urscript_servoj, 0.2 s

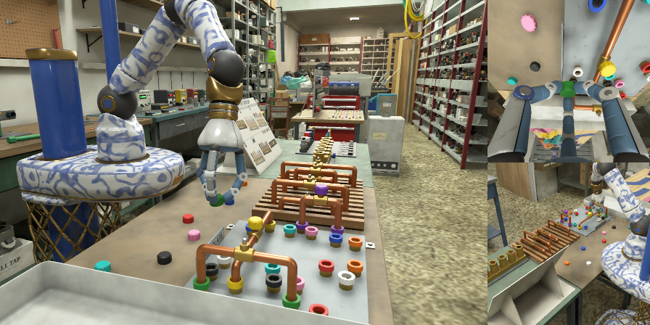R joints -7 38 -44 101 17 42 -15, 485 -269 111, 1 -28 -96, 90 -42 13, 21, tips 0 -20 146, 14 9 145, -17 9 146. Torso joints 592. Base. Camera 734 -857 338, -30 92 -24, 95 31 -1
servoj([-0.1267, 0.6591, -0.7720, 1.7674, 0.3027, 0.7391, -0.2553])
rq_move(218)
set_thumb([0.000, -0.020, 0.146])
set_index([0.014, 0.009, 0.145])
set_middle([-0.017, 0.009, 0.146])
set_torso([0.592])
set_base([0.000, 0.000, 0.0000])

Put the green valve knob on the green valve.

servoj([0.0464, 0.7036, -0.6724, 1.5956, 0.3130, 0.7760, -0.4477])
rq_move(244)
set_thumb([0.000, -0.006, 0.140])
set_index([-0.002, -0.001, 0.137])
set_middle([0.000, -0.001, 0.137])
set_base([0.000, 0.000, -0.0002])
